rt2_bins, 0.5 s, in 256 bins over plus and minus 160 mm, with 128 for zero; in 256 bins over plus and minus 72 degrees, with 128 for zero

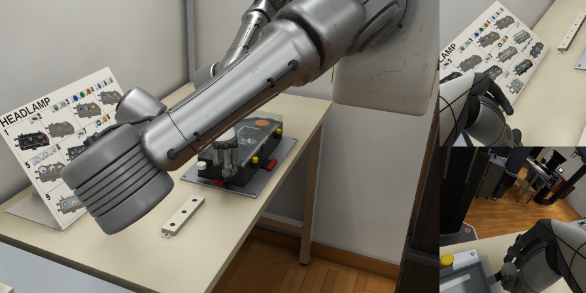R 398 -41 82, 0 0 -100, -61 79 0, 16, tips 16 35 134, 26 67 135, 7 67 134, -11 44 67. L 535 181 143, 0 0 -100, -88 48 0, 13, tips 16 -30 122, 18 -72 123, 7 -47 80, -11 -44 71. Base. Camera -32 906 694, 38 -80 -47, -90 -43 -1

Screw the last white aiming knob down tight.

0 127 128 129 128 128 41 252 128 131 127 128 127 128 128 127 128 128 129 125 128 128 128 128 128 128 223 128 128 128 128 128 128 128 128 128 128 128 128 128 128 128
